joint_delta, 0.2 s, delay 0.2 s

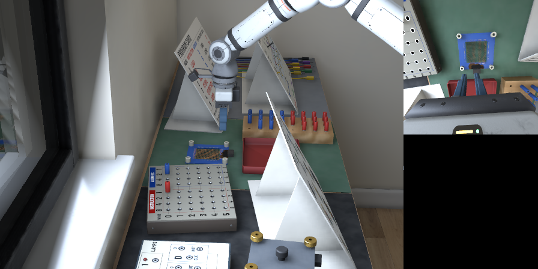R joints 32 54 77 1 49 -30, 614 -343 111, 1 0 -100, -5 -100 0, 18. Torso joints 512. Base. Camera 703 1344 880, -1 -90 -43, -100 2 0

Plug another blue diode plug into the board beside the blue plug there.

R593486532494481437501 B500500500
